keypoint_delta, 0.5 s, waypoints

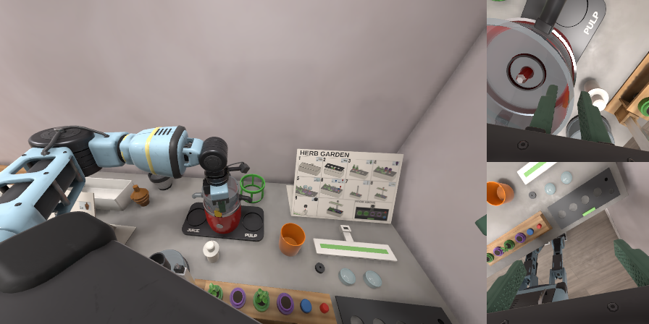R 353 180 84, 0 100 0, 92 0 -40, 110. L -72 450 345, 1 100 1, 19 0 -98, 27. Base. Head 23 38. Camera 1425, 0 61 79, 100 0 0

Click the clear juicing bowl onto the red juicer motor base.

R500500500 L498464509503499486498499513
